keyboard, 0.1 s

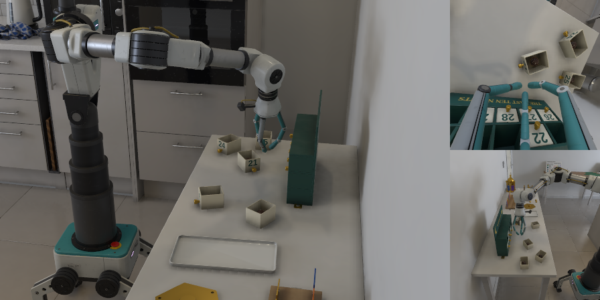R 137 777 1688, 3 96 28, 42 -26 87, 16, tips 0 -14 200, 12 7 200, -12 7 200. Base. Camera 879, 0 42 91, 100 0 0

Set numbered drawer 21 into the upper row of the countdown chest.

> a5 w4 q8 j1
